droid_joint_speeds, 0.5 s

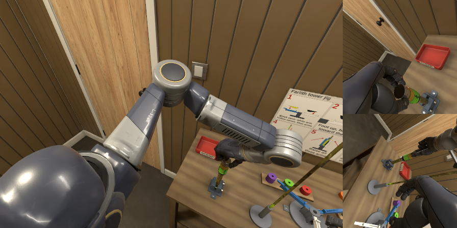R joints 48 36 -26 114 67 -115 -70, 423 -236 242, 39 -3 -92, 8 100 0, 43, tips 15 18 124, 23 76 125, 6 76 125, -10 40 66, -22 39 60. L joints 6 104 -109 86 86 -104 146, 477 79 215, 0 0 -100, -33 -94 0, 23, tips 15 -27 124, 24 -65 125, 5 -65 125, -10 -42 56, -22 -41 51. Torso joints 679. Base. Camera 104 50 692, 62 47 -63, 60 -80 0

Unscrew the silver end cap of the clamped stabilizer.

[0.00, 0.00, 0.00, -0.01, 0.00, 0.00, 0.00, 0.55, 0.000, 0.000, 0.000, 0.000, 0.000, 0.000, 0.000, 0.000, 0.000, 0.000, 0.000, 0.000, 0.000, 0.000, 0.000, 0.43, 0.15, 0.02, 0.66, -0.57, 0.71, -0.98, 0.65, -0.002, 0.042, 0.009, 0.003, -0.029, 0.005, 0.000, -0.026, 0.005, 0.000, 0.002, 0.002, 0.000, 0.001, 0.002, 0.000, 0.000, 0.000, 0.000]
